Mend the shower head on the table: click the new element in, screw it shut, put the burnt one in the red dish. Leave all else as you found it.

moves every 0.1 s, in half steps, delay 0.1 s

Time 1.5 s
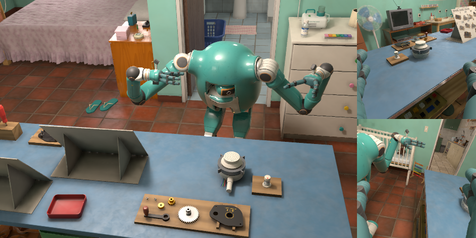C535 R484714658599506485487476404126t500425646i512574647m488574647e422771709 L629727634428507431432513572126t500575645i512426647m488426647e659793697

hold
R500494500 L500494500
R501478502e498476501 L501478502e504480505
R501460502498500501500e498458505 L501462502498500501500e504462509
R501452502e500450504 L501454502e503454507
R500458500e502454506 L500458500e502456506
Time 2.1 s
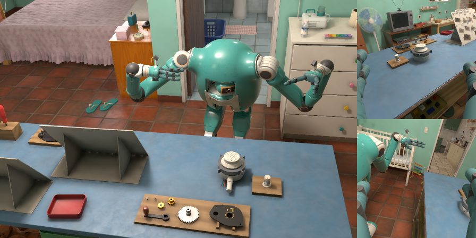C535 R484708659599506485487475404126t500425646i512574647m488574647e422766709 L629721635428506431432513572126t500575645i512426647m488426647e660789698

R499470498e505464507 L499468498e499464507
R498490496502500499500e505484507 L499488498502500499500e500480509
hold
hold
hold
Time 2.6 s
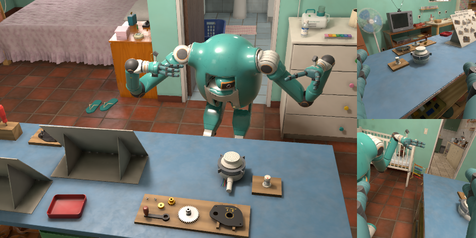C535 R484703658599506485487476404126t500425646i512574647m488574647e423759711 L629716634428507431432513572126t500575645i512426647m488426647e660781700

L500498500
hold
B507500504
B520500512
B535500522
B547500529
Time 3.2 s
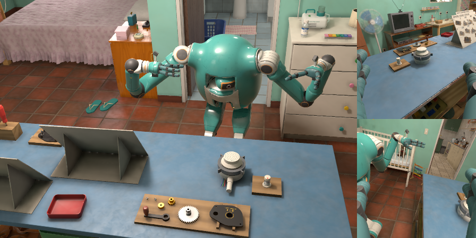C535 R484702655599506487489475404126t500425646i512574647m488574647e422759705 L630715633429506430431513571126t500575645i512426647m488426647e660781698

B556501534
B559501537
B558501537
B553501533
B544501527
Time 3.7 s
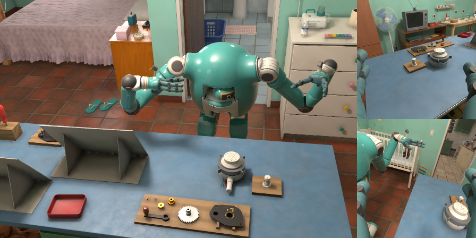C535 R487703618600506499501476403126t500425646i512574647m488574647e419759662 L634716615439507421422513562126t500575645i512426647m488426647e655781684

B531500519
B516500510
hold
hold
hold
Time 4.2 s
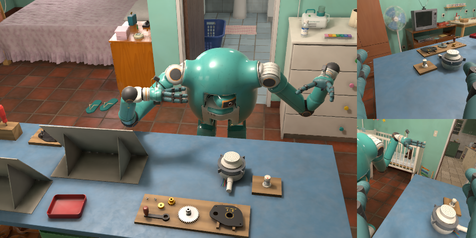C535 R490703600600506506507476403126t500425646i512574647m488574647e419759640 L637716606444507418419513557126t500575645i512426647m488426647e654781677

hold
hold
hold
hold
R505532482464494522500t500505500i500495500m500495500 L495518454520512502500
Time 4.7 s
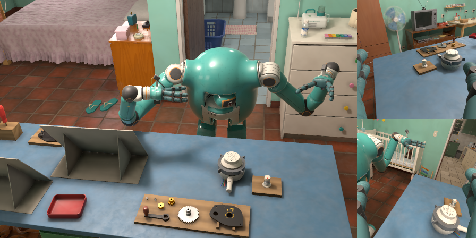C535 R490703601600506505507475403126t500425646i512574647m488574647e419759640 L637715607443507418419513557126t500575645i512426647m488426647e654781677

R511562465426486545500t500512500i500488500m500488500 L490536406539524505500
R516574456412476553500t500511500i500489500m500489500 L488546386548528505500
R516572456411470551500t500510499i500490499m500490499 L484546387550526505500
R517568458410462550500t500507499i500489499m500489499e509458466 L472546390551524502500
R517564458410456550500t500506500i500489500m500489500e489444481 L457546395551522497500
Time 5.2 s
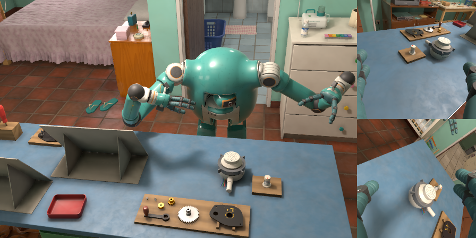C535 R493720592588547505541429443103t500439646i512559647m488559647e424753630 L633726583427531439433485573126t500575645i512426647m488426647e665769666

R517562458414452548500t500506500i500488500m500488500e491448484 L434542407548516490500
R517558458416446547500t500506500i500487500m500487500e497456484 L412536423545510483500
R517552458418442546500t500508500i500488500m500488500e508470479 L393528444538504473500
R517548460423440544500t500508500i500488500m500488500 L388522463532498469500
R515536469442450536500t500509500i500488500m500488500 L406514480523496473500
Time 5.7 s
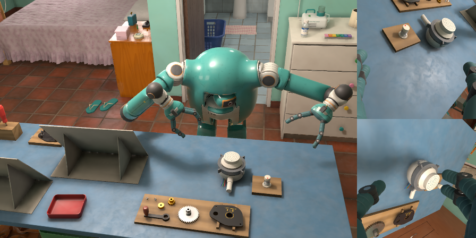C535 R497737580560579490578444529074t500449646i512541647m488541647e423741625 L611736563428561466437465570126t500575645i512426647m488426647e673744644

R512524477458462529500t500509500i500488500m500488500 L428510490515496478500
R512520482465468524500t500509500i500490500m500490500 L439508494512496482500
R511520480466470523500t500511500i500495500m500495500 L440506493510496483500
R509520481469470524500t500512500i500497500m500497500 L442506492510496483500e470468441
R509518481470468526500t500512500i500498500m500498500 L444506491510496483500e459508424
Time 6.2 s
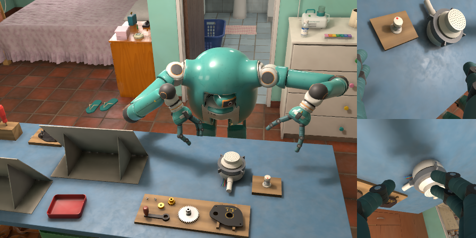C535 R500744574546586478571480567048t500462646i512527647m488527647e427740621 L594739560442577473429468563126t500575645i512426647m488426647e671720631

R511518480470468526500t500504499i500495499m500495499 L440508493512498482500e447526414
R509522481470468526500t500501500i500499500m500499500 L440508493511498480500e441526414
R511520476464462533500t500505499i500497499m500497499 L426506490512496477500e425510408
R515528469456450545500t500514497i500492498m500492498 L406510488516494471500e395500393
R519532463451440558500t500501500i500499500m500499500 L387512486518494466500e367486390
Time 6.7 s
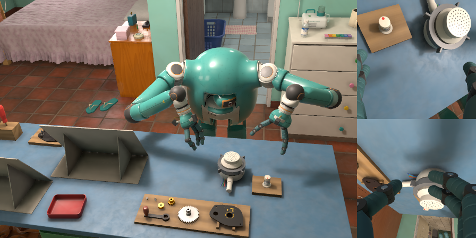C535 R503750567530587462542524588033t500473645i512523646m488523646e429739618 L575742558460590482421476556126t500575645i512426647m488426647e656724609

R520538461451436567500t500497501i500504501m500504501 L375514484518494462500e353456402
R518530466458446559500 L373514483519492459500e345424423
R510518483478470534500t500498501 L375516484519492459500e336416444
L396512486514492466500e354424469
L442506492505496482500e417456490
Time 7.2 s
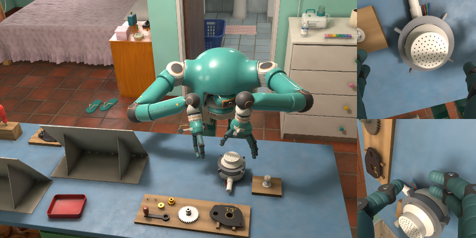C535 R506758559512581443485558580034t500473645i512525646m488525646e433736615 L543746554496600499412497548126t500575645i512426647m488426647e616711585

L484498498500498496500e476482500
L504506500500500500500e502506499
Le504502500
hold
hold
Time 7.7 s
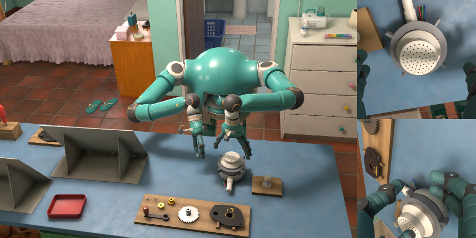C535 R506757559513581443485559580035t500473646i512525646m488525646e433736615 L539746553501600500412501547126t500575645i512426647m488426647e605706584

L501540508501500502500
L499574513
L500590511
L501584506
L500558504
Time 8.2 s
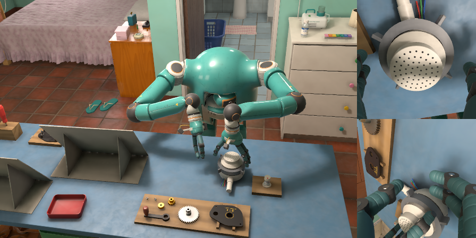C535 R506757559513581443485559580035t500473646i512525646m488525646e433735615 L539761555500600500412500547126t500575645i512426647m488426647e608712583

L498526501
L499506498
hold
hold
L500500500
Lt500496500i500504500m500504500
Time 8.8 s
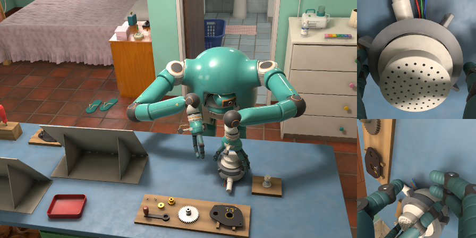C535 R506757559513581443485559580035t500473646i512525646m488525646e433735615 L539767555500600500412500547126t500575645i512426647m488426647e608716583

Lt500490500i500508500m500508500
Lt500492503i500506502m500506502
Lt500499500i500502500m500502500
Lt500501499i500504499m500499499
Lt500504498i500502499m500498499
Lt500495501i500503501m500504501
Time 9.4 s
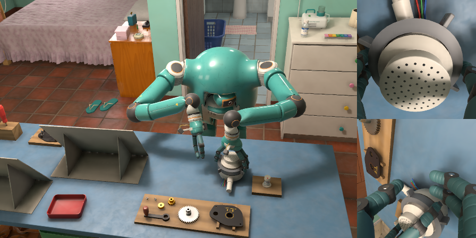C535 R506757559513581443485559580035t500473646i512525646m488525646e433735615 L539767555500600500412500547119t500568646i512433647m488432647e608716583

Lt500482504i500512504m500514504
Lt500469504i500522504m500524504
Lt500469503i500525504m500524504
L500500500500504500500t500469502i500526503m500526503
L501500502500518500500
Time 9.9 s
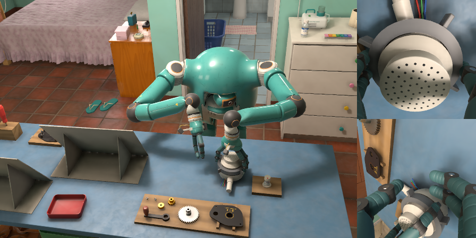C535 R506757559513581443485559580035t500473646i512525646m488525646e433735615 L539767555500600500412500547113t500565647i512435648m488434648e608716583

L501500502501536502500
L500500500501556502500
L500500500500574500500
L500502500500582500500
R499504498 L500500500501582502500
